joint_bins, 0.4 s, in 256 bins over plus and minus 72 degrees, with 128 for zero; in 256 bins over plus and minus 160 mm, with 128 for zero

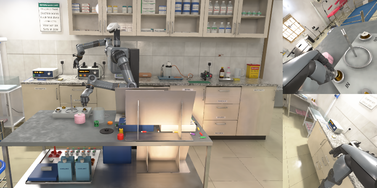R joints 66 117 -73 116 -110 75 -90, 439 -482 291, -1 0 -100, 39 -92 -1, 96, tips 17 -13 122, 29 106 123, 6 107 125, -18 107 121. L joints -23 22 -4 128 -14 -87 66, 385 406 100, 0 1 -100, -53 -85 -1, 0, tips 16 -36 124, 24 -55 126, 6 -44 66, -13 -42 59. Torso joints 770. Base. Camera 422 2324 656, -25 -94 -24, -97 26 2

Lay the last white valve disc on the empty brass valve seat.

128 128 128 128 128 128 128 255 128 128 128 128 128 128 128 128 128 128 128 128 128 128 127 125 126 130 129 0 128 128 128 128 128 128 128 128 129 128 128 130 128 128 128 128
